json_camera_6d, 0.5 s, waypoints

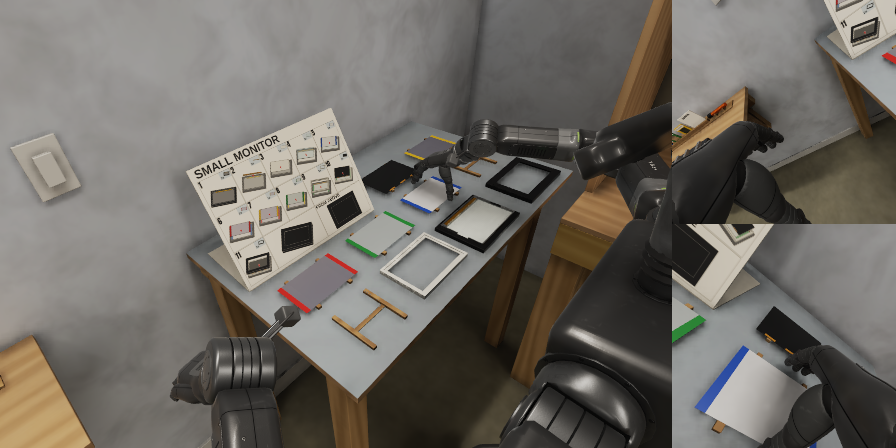R 275 -102 1198, 0 76 65, -72 -46 53, 96, tips 15 -13 122, 21 107 124, 4 108 124, -12 108 121, -28 106 101. L -172 272 649, 7 78 62, 81 32 -49, 96, tips 15 12 123, 21 -106 124, 4 -106 125, -13 -107 122, -28 -104 102. Base. Camera 706, -7 -78 -62
{"right": {"position": [0.275, -0.102, 1.198], "rotation": [-0.698, 0.468, -0.543, -0.716, -0.458, 0.527], "gripper": 0.096, "thumb": [0.015, -0.013, 0.122], "index": [0.021, 0.107, 0.124], "middle": [0.004, 0.108, 0.124], "ring": [-0.012, 0.108, 0.121], "little": [-0.028, 0.106, 0.101]}, "left": {"position": [-0.172, 0.272, 0.649], "rotation": [0.577, -0.538, 0.614, 0.814, 0.318, -0.486], "gripper": 0.096, "thumb": [0.015, 0.012, 0.123], "index": [0.021, -0.106, 0.124], "middle": [0.004, -0.106, 0.125], "ring": [-0.013, -0.107, 0.122], "little": [-0.028, -0.104, 0.102]}, "base": [0.000, 0.000, 0.000]}

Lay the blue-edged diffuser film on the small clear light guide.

{"right": {"position": [0.276, -0.091, 1.207], "rotation": [-0.699, 0.466, -0.543, -0.716, -0.459, 0.527], "gripper": 0.096, "thumb": [0.015, -0.013, 0.122], "index": [0.021, 0.107, 0.124], "middle": [0.004, 0.107, 0.124], "ring": [-0.012, 0.108, 0.121], "little": [-0.028, 0.106, 0.101]}, "left": {"position": [-0.172, 0.272, 0.649], "rotation": [0.577, -0.537, 0.615, 0.814, 0.319, -0.486], "gripper": 0.096, "thumb": [0.015, 0.012, 0.123], "index": [0.021, -0.106, 0.124], "middle": [0.004, -0.106, 0.125], "ring": [-0.013, -0.107, 0.122], "little": [-0.028, -0.104, 0.102]}, "base": [0.000, 0.000, 0.000]}
